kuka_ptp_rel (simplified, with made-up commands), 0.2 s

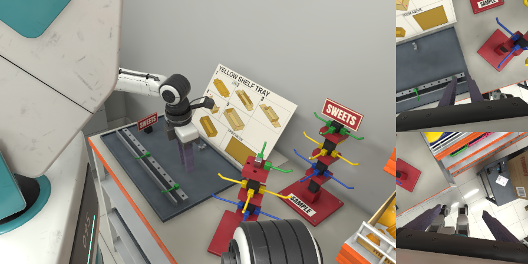R joints 102 40 -78 123 -71 101 -84, 334 -133 276, 0 0 -100, -17 -98 0, 128. L joints 130 94 -126 129 84 -89 52, 343 404 165, 14 4 -99, 29 -96 0, 30. Torso joints 387. Base. Camera 239 -262 763, 16 80 -58, 99 -17 4

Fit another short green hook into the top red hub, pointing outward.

R: PTP_REL {A1 -0.02, A2 -0.01, A3 -0.01, A4 -0.05, A5 -0.02, A6 0.00, A7 -0.05}
L: PTP_REL {A1 -11.03, A2 7.28, A3 2.08, A4 2.44, A5 -9.92, A6 6.53, A7 2.10}
